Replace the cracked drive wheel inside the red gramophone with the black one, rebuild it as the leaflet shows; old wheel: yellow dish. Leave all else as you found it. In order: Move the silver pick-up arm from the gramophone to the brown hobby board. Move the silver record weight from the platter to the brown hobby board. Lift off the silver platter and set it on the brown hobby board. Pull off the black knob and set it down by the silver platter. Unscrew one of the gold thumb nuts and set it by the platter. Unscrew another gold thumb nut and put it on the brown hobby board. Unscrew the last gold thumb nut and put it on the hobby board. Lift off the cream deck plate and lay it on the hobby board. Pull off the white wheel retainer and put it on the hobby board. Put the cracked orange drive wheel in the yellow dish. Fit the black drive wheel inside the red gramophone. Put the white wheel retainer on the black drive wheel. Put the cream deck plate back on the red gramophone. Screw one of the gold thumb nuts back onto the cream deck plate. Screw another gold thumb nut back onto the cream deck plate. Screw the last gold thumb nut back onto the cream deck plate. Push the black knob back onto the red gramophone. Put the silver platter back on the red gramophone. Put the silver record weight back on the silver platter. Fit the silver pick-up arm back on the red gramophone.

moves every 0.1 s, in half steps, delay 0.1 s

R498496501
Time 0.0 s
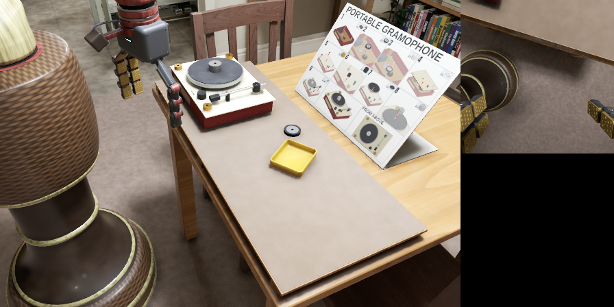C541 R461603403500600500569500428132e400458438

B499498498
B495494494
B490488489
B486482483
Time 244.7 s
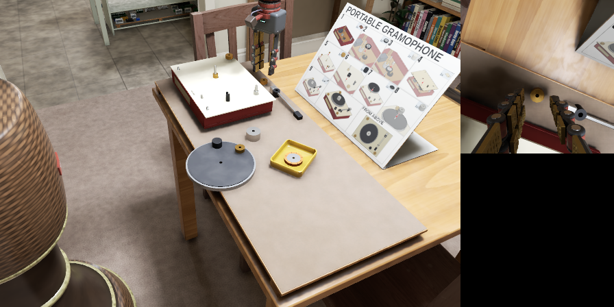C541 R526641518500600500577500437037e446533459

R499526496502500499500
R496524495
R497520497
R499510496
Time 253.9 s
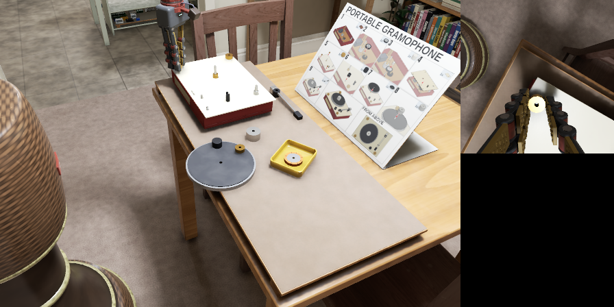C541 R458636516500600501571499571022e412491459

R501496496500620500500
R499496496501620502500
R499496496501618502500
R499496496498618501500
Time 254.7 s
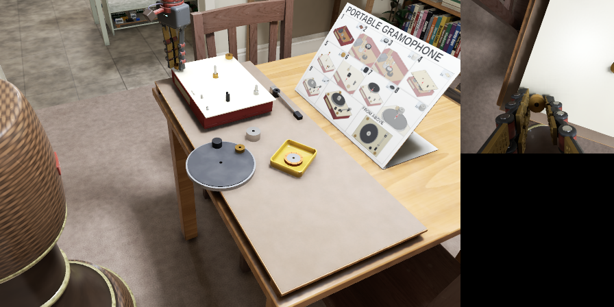C541 R458636515500600500557500418022e412491459

R499496496500618500500
R499496496500618500500
R499496496500618500500
R499496496500618500500
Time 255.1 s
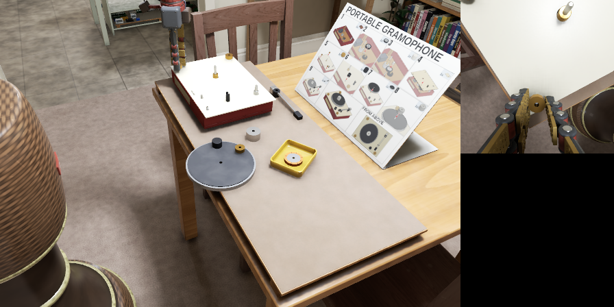C541 R457636515500600500474500403022e412491459

R499496496500620500500
R499496496500620500500
R499496496500618500500
R499496496498618501500
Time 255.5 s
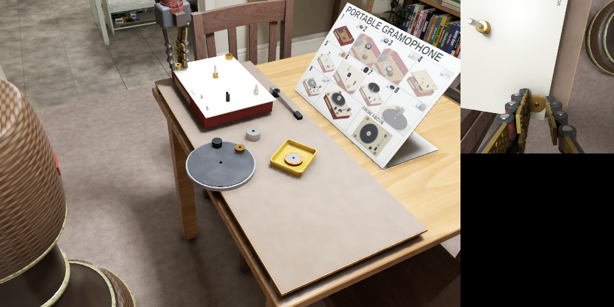C541 R457636515500600501414500449022e412490459

R499496496498618501500
R499496496500612500510
R499496496500570500509
R499496496500526500500
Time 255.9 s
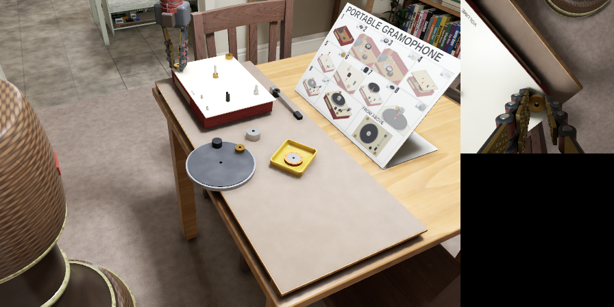C541 R457636515500600501405500531022e412490459

hold
hold
hold
hold
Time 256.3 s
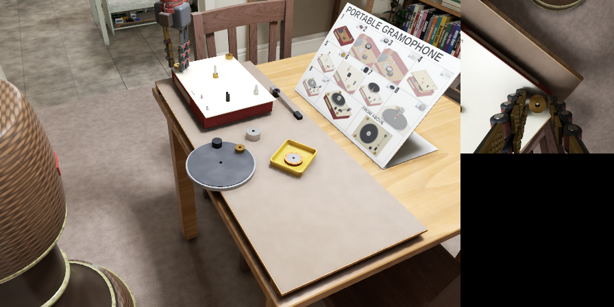C541 R457636515500600501409500542031e412490459

hold
hold
R499496496500452500500
R499496496500402500500
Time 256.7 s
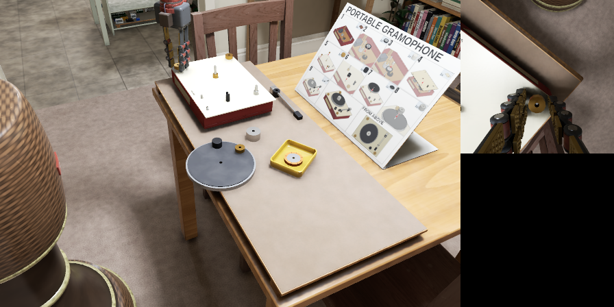C541 R457636515500600501409500542031e412490459

R499496496500380500500
R499496498500380500500
R499496498500380500500
R499496496500380500500
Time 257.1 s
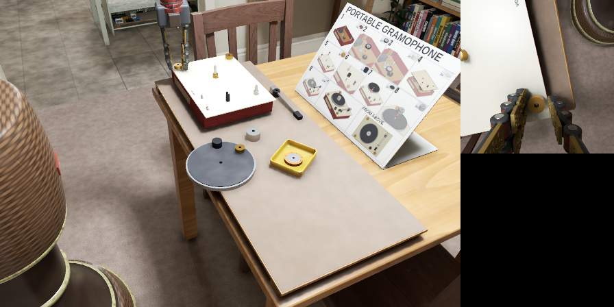C541 R457636515500600500411500455031e412491459

R499496496502380499500
R501496498502380499500
R501496498500380500500
R499498496500380500500
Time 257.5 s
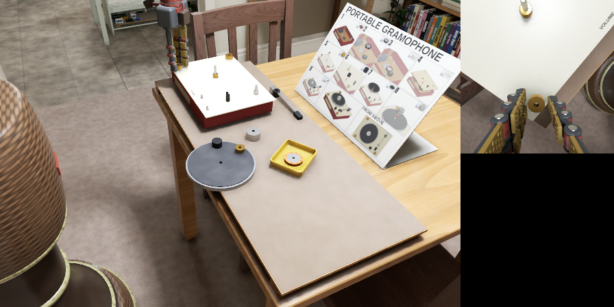C541 R458636515500600501468501405031e412490459

R499498498500380500500
R499496498500380500500
R499494498500380500500
R499496498502380499500
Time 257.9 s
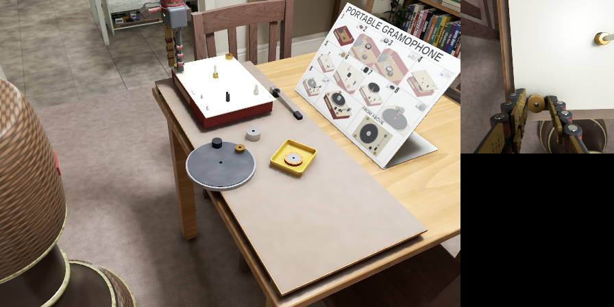C541 R458636515500600500553500415031e412491459

R500496500502380499500
R499496498500380500500
R499496498499378498500
R499496498502378499500
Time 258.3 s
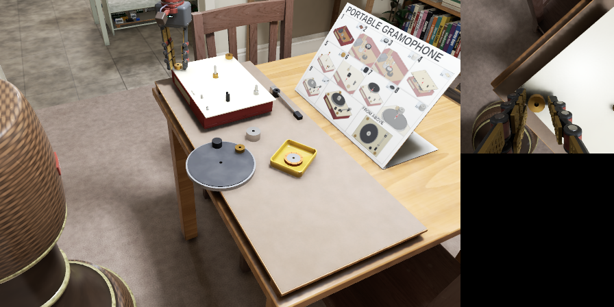C541 R458636515500600500599500487031e412491459

R498496499502380499500
R499496498500380500500
R498498499500380500500
R498496499502380499500
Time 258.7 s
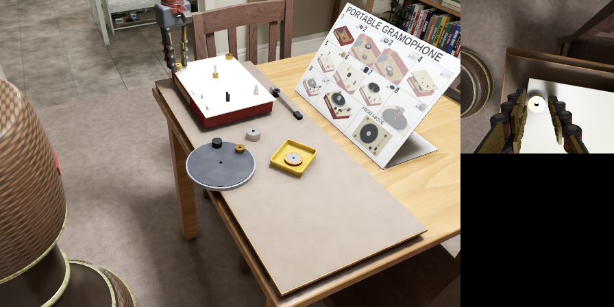C541 R458636515500600500564500577031e412491459

R497496497502380499500
R499496496502380499500
R497496497500380500500
R498496499499388498488
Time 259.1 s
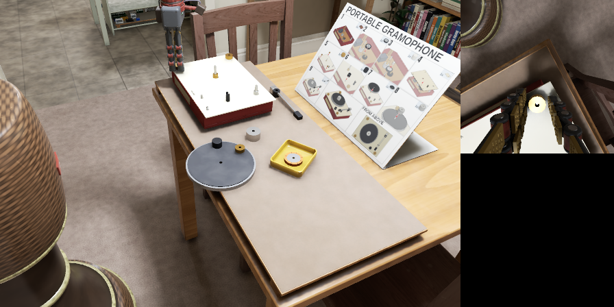C541 R458636515500600500492500600031e412491459

R499496498502428499500
hold
R499496496
hold
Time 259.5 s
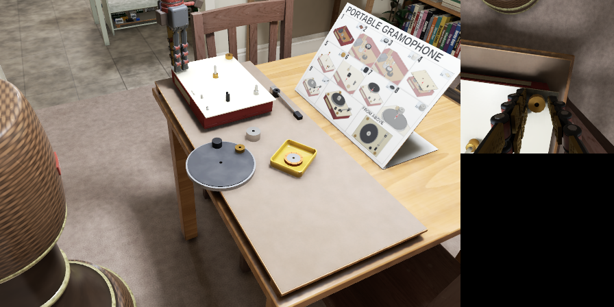C541 R458636515500600501442499582029e412491459

hold
R499496496499508498500
R499496498500548500495
R499496498500594500500
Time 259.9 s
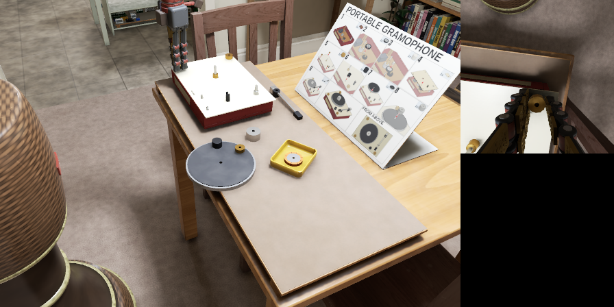C541 R457636516500600501447500585023e412491459

R499496498498616501500
R499496498500620500500
R501496498500620500500
R501496498500620500500
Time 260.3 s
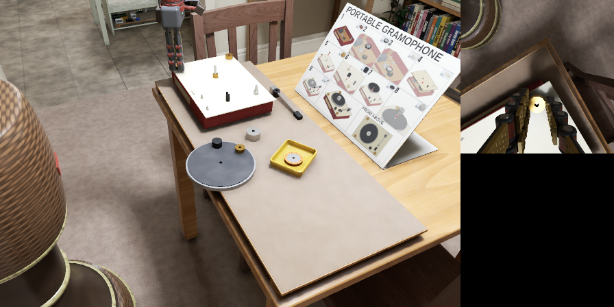C541 R458636516500600500517500598023e412491459

R501496496501620502500
R501496496501620502500
R501496496500620500500
R499496496498620501500
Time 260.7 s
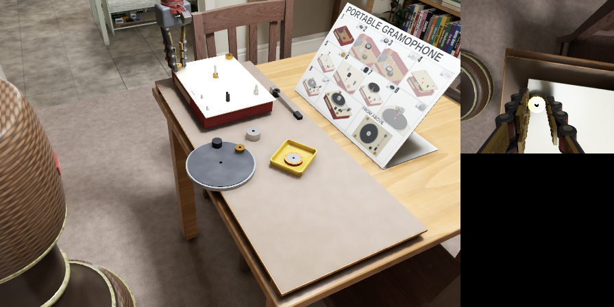C541 R458636516500600501587500549023e412491459

R499496496498620501500
R499496496500622500500
R499496496500622500500
R499496496500620500500
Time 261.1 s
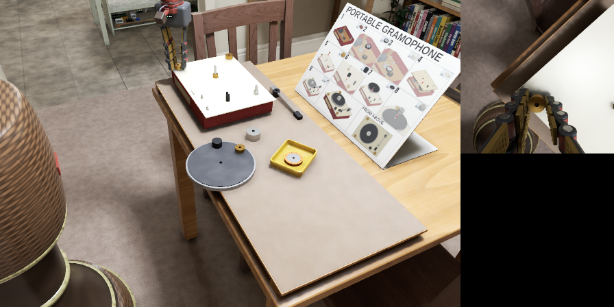C541 R458636515500600500593500463023e412491459

R499496496500620500500
R499496496500620500500
R499496496500620500500
R499496496500620500500
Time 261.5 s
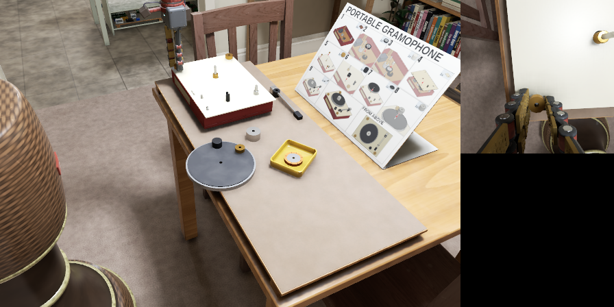C541 R458636515500600500530500405023e412491459

R499496496500620500500
R499496496500620500500
R499496496500620500500
R499496496500622500500
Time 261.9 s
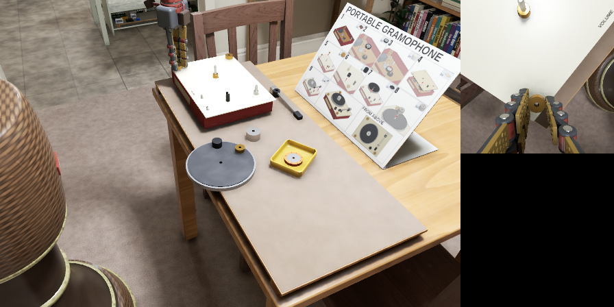C541 R457636515500600501446501416023e412491459

R499496496500622500500
R499496496500620500500
R499496498498620501500
R499496498499612502510
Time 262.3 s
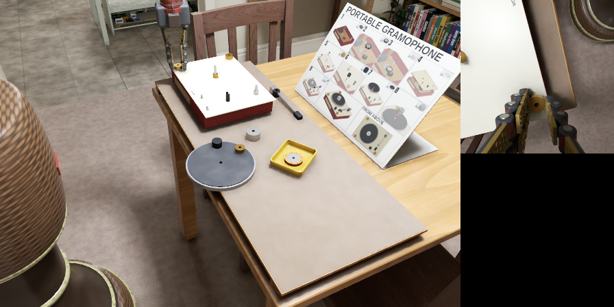C541 R457636515500600501400500500023e412491459

R499496496500570500508
R499496496500526500500
R499496496500504500500
hold
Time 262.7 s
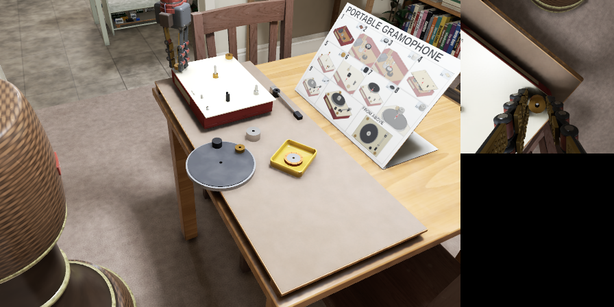C541 R457636515500600500409500542031e412491459

hold
hold
R498496499
hold
hold
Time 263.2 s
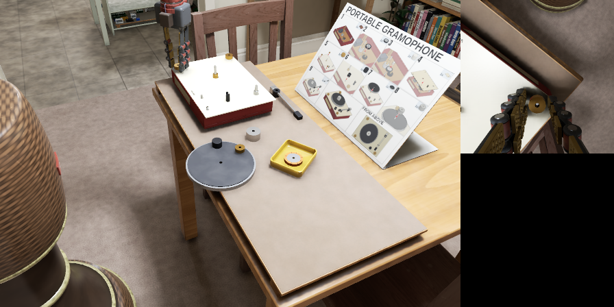C541 R457636515500600500409500542031e412491459

hold
R499496498500452500500
R499496496502402499500
R499496496502380499500
R499496496500380500500
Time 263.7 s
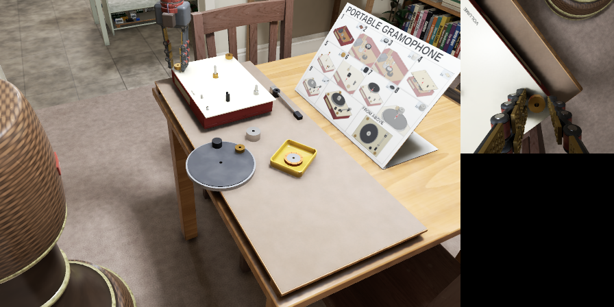C541 R457636515500600501400500497031e412491459

R499496496500380500500
R499498496500380500500
R501498496502380499500
R501496498502380499500
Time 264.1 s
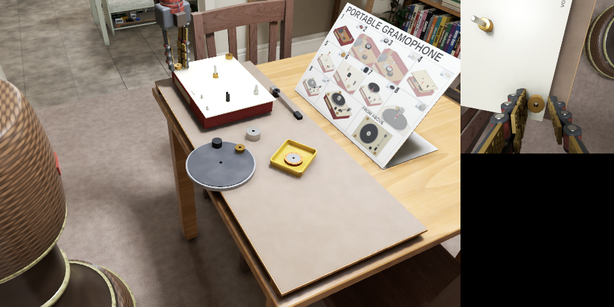C541 R457636515500600500430500428031e412491459

R501494498500380500500
R499496498500380500500
R499498498500380500500
R499496498502380499500
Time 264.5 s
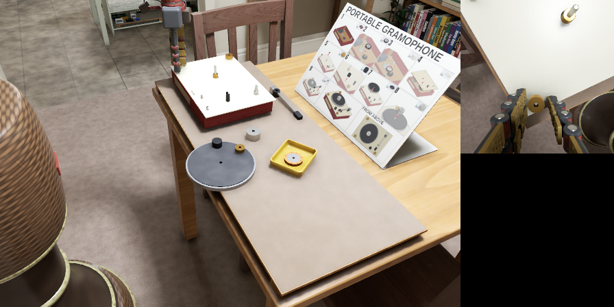C541 R458636515500600500511500401031e412491459

R499496498502380499500
R499496498500380500500
R499496498499380498500
R500496500502380499500
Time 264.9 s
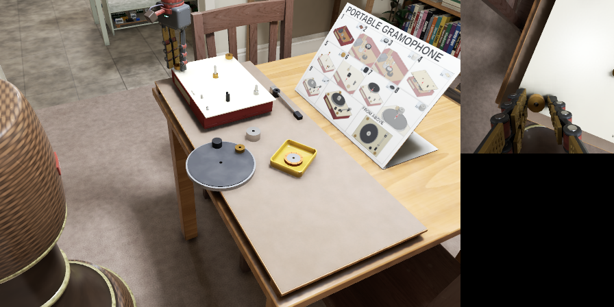C541 R458636515500600500584500446031e412491459

R498496499500380500500
R499496498500380500500
R499496498502378499500
R499496498502380499500
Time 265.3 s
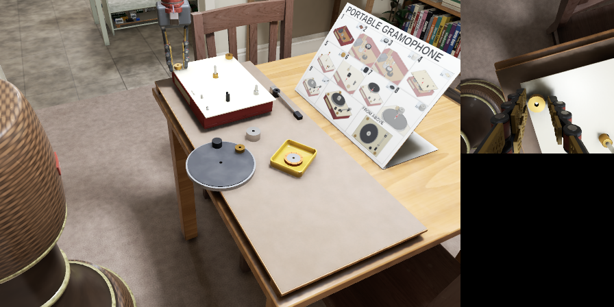C541 R458636515500600500595500531031e412491459

R498496499502380499500
R498496499500380500500
R497496497499380498500
R497496497502380499500
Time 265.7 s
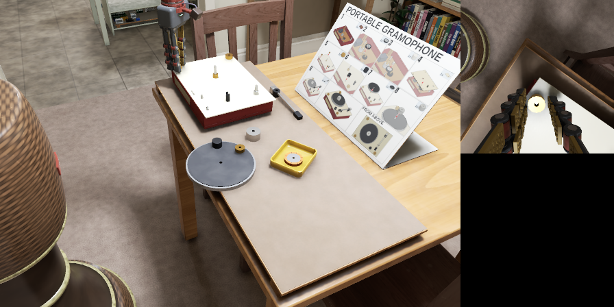C541 R458636516500600500525500597031e412491459

R497496497502380499500
R499496496502388499488
R499496498500428500500
hold
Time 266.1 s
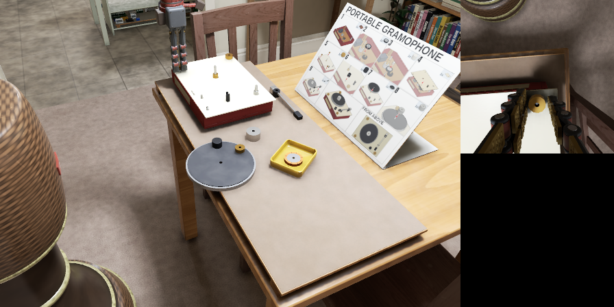C541 R457636515500600501446500584031e412491459

R499496498500496500500
hold
hold
R498496499500508500500
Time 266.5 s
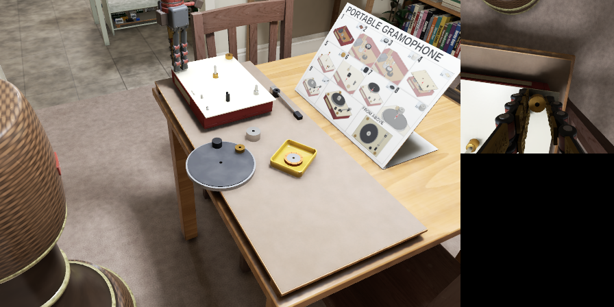C541 R458636515500600500442500582023e412491459

R498496499500550500495
R498496499500594500500
R499496498500616500500
R499496498500622500500
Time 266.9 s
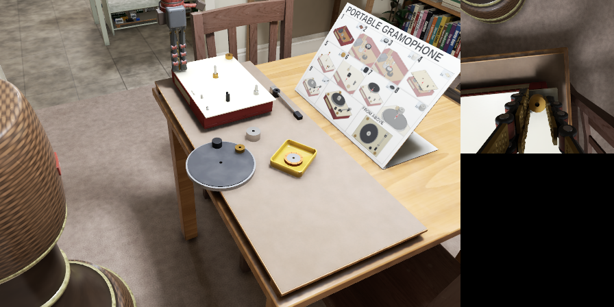C541 R458636515500600500484500599023e412491459

R499496498500622500500
R499496498500620500500
R499496498500620500500
R501496498500620500500
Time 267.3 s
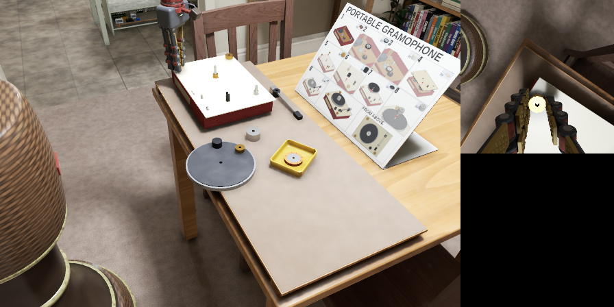C541 R458636515500600500558500582023e412491459

R501496498500620500500
R501496498500620500500
R501496498500620500500
R501496496500620500500
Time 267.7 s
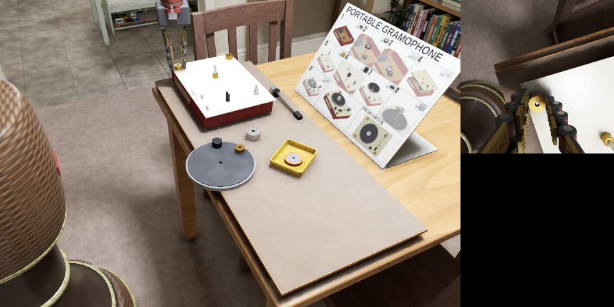C541 R458636515500600500600500507023e412491459

R501496496500620500500
R501496496500622500500
R501496496500622500500
R501496496500620500500
